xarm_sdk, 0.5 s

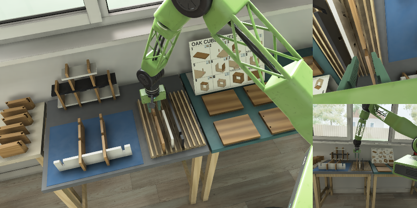R 831 -62 128, 0 0 -100, 69 73 0, 36. Base. Camera 340 558 1099, 39 -51 -76, -84 -54 -7
arm.set_servo_cartesian([830.9, -62.2, 127.6, 179.8, 0.2, 136.6])
arm.set_gripper_position(291)
base.move(0.0, 0.0, 0.0)

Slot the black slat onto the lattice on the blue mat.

arm.set_servo_cartesian([770.3, -127.2, 99.3, 179.8, 0.1, 136.5])
base.move(0.1, 0.1, 0.0)
